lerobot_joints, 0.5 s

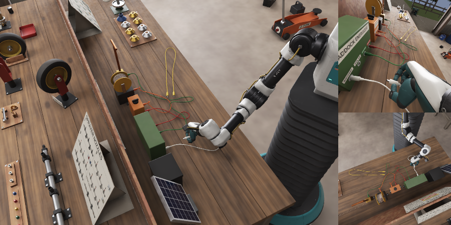R joints 16 19 75 -19 -99 135, 414 -495 60, 30 -19 -93, -71 -70 -9, 2, tips 18 34 106, 19 57 108, 6 45 63, -10 43 57, -22 42 52. Torso joints 453. Base. Camera 1116 -26 1313, -49 -40 -78, -58 81 -5
{"j1.pos": 15.5, "j2.pos": 18.7, "j3.pos": 75.3, "j4.pos": -18.7, "j5.pos": -99.4, "j6.pos": 135.1, "grip.pos": 2, "thumb_x.pos": 17.6, "thumb_y.pos": 34.0, "thumb_z.pos": 106.4, "index_x.pos": 19.1, "index_y.pos": 56.6, "index_z.pos": 108.4, "middle_x.pos": 6.3, "middle_y.pos": 45.3, "middle_z.pos": 63.4, "ring_x.pos": -10.0, "ring_y.pos": 42.5, "ring_z.pos": 57.2, "little_x.pos": -22.0, "little_y.pos": 41.7, "little_z.pos": 51.9, "t1.pos": 453.4, "forward.pos": 0.0, "left.pos": 0.0, "turn_left.pos": 0.0}

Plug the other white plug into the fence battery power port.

{"j1.pos": 15.1, "j2.pos": 19.0, "j3.pos": 75.7, "j4.pos": -18.2, "j5.pos": -99.3, "j6.pos": 135.2, "grip.pos": 0, "thumb_x.pos": 18.3, "thumb_y.pos": 38.2, "thumb_z.pos": 104.4, "index_x.pos": 19.7, "index_y.pos": 52.1, "index_z.pos": 106.2, "middle_x.pos": 6.3, "middle_y.pos": 44.5, "middle_z.pos": 63.1, "ring_x.pos": -10.4, "ring_y.pos": 42.2, "ring_z.pos": 56.4, "little_x.pos": -20.9, "little_y.pos": 40.9, "little_z.pos": 51.7, "t1.pos": 453.4, "forward.pos": 28.2, "left.pos": 19.3, "turn_left.pos": 10.2}
